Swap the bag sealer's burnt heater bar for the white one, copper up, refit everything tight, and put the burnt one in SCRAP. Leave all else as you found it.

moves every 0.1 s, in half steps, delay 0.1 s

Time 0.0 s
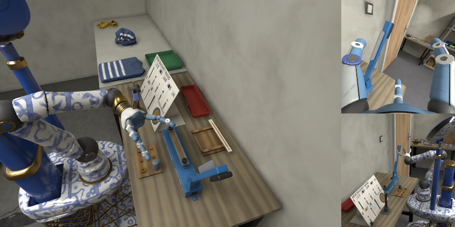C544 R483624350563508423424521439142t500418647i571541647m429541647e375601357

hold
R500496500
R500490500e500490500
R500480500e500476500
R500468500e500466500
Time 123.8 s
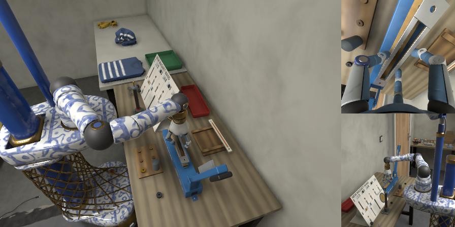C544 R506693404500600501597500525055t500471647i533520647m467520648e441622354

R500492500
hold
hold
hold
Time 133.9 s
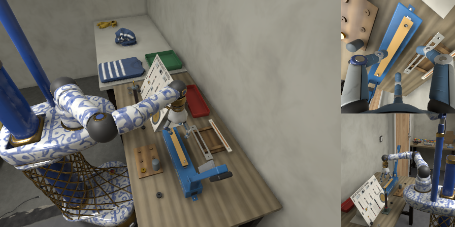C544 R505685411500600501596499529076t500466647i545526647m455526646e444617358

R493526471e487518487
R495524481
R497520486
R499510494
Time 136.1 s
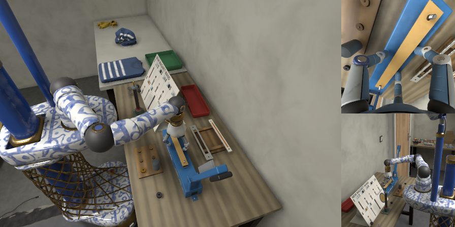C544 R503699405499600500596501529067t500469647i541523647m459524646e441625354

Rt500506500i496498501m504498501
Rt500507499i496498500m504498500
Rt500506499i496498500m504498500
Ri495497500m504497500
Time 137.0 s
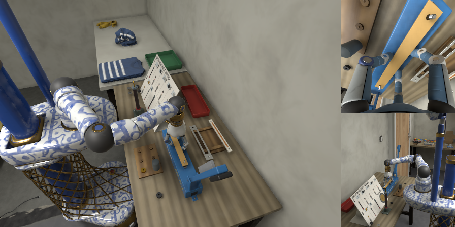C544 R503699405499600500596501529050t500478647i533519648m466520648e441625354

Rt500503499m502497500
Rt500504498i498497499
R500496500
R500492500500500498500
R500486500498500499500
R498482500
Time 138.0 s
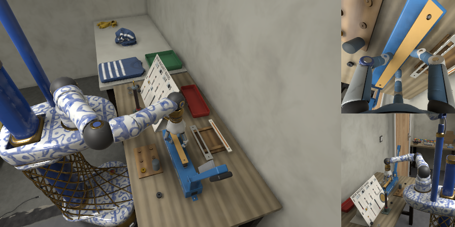C544 R503694405501600498596500529049t500479647i532519647m467520648e441621354

hold
hold
hold
R507488503
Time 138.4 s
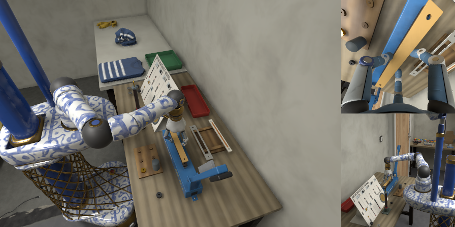C544 R503692405501600498596500529049t500479647i532519647m467520648e440619354

R514474505e511492510
R523466509e518492516
R533464511e521488520
R536468512e524486523
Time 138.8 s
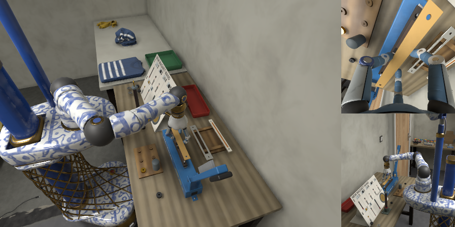C544 R506687406501600498596500529049t500479647i532519647m467520648e442618356

R531474511e522492522
R518484506e511494512
hold
R502498500500500500500
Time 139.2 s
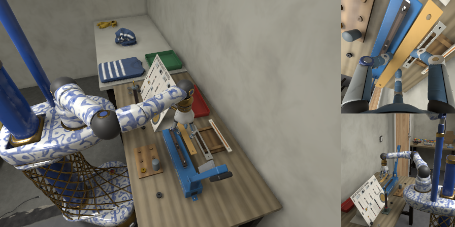C544 R512682408500600498596500529049t500479647i532519647m467520648e447616360

R500500500
B501499500
B505493500
B513481500
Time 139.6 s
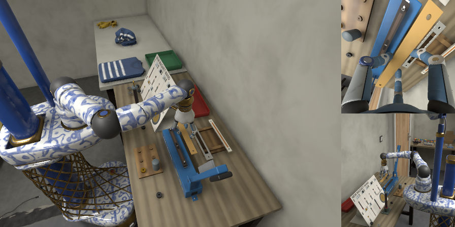C544 R512681408500600498596500529049t500479647i532519647m467520648e447616360

R503502497 B522469500
B528461500
B530459501
B528461501
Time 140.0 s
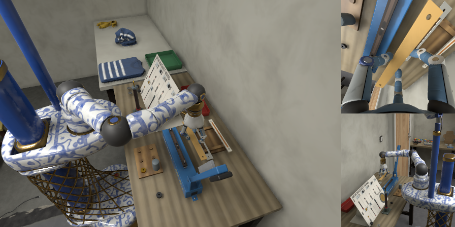C544 R524682399500600498596500529049t500479647i532519647m467520648e459616351

B522469500
B514481500
hold
hold
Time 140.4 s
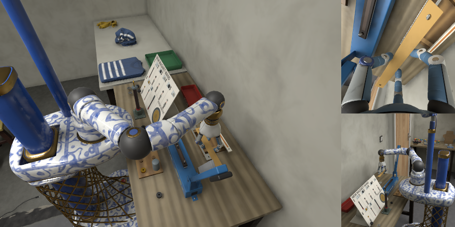C544 R538682388500600498596500529049t500479647i532519647m467520648e472616341

hold
hold
hold
hold
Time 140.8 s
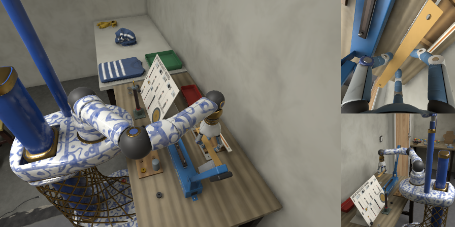C544 R538681389500600498596500529049t500479647i532519647m467520648e472616341

R503506512
R508514525
R511522538
R514528550
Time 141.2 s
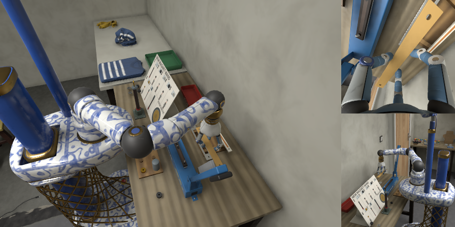C544 R539683391500600498596500529049t500479647i532519647m467520648e474616343

R519534561502500500500e534524539
R521540571e535530545
R521542573e537530551
R521542573
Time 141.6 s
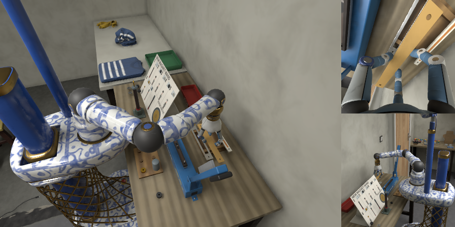C544 R542691405500600499596500529049t500479647i532519647m467520648e482621352

R519542570502500500500
R517536562
R514532550
R511532538501500498500e514524532
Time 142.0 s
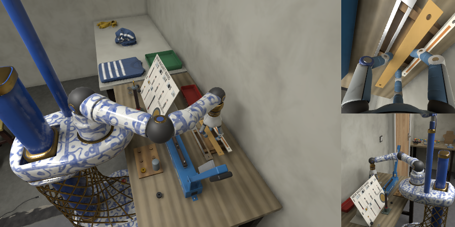C544 R547700420499600499596501529049t500479647i532519647m467520648e489626364

R508530525e507524519
R503524512
R501512504
hold
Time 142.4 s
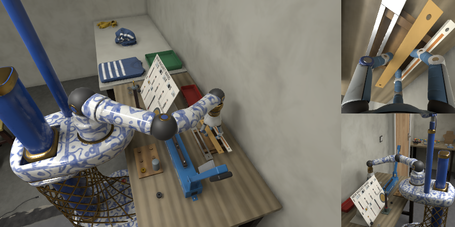C544 R549707426500600500596500529049t500479647i532519647m467520648e491630370

R500500500
hold
hold
R500508500
R500516500498500499500
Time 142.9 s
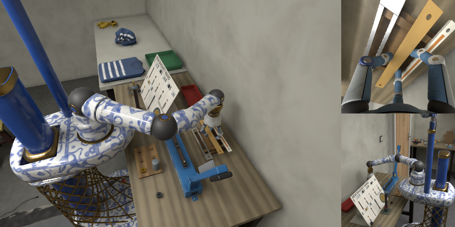C544 R549707426500600500596500529049t500479647i532519647m467520648e491631370

R500520500
R500520500
R500518500498500500500
R500514500
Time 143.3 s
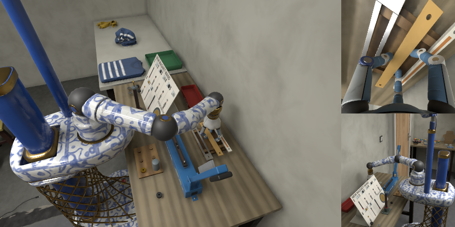C544 R549712426501600499596500529049t500479647i532519647m467520648e491632371

R500508500
R500502500
hold
hold
Rt500496499i506504501m494504501
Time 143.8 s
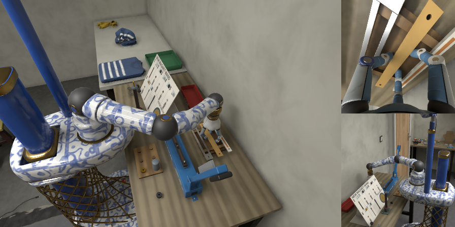C544 R549714426501600498596500529049t500479647i532519647m467520648e492633372

Rt500497499i507504501m493504501
Rt500497499
Rt500496500i505502499m496502499
Rt500497501m497501499
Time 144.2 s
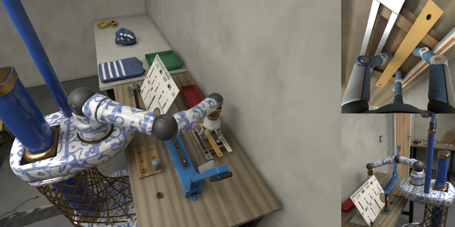C544 R549714426501600498596500529060t500476646i538523648m461523649e492633371

Ri503501499m497501499
Rt500500501m497501499
hold
Rm499500499
Rm500500499
Rm501500499
hold
R500498500
